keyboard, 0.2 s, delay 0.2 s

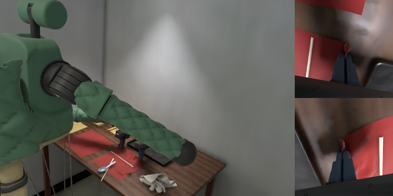R 44 932 1374, -6 100 -8, -66 -10 -74, 2. L -90 930 1495, -6 99 -8, 66 10 74, 2. Base. Camera 957, 3 35 94, 100 -9 0

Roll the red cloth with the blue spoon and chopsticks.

R> d1 f1 w1 L> d1 f1
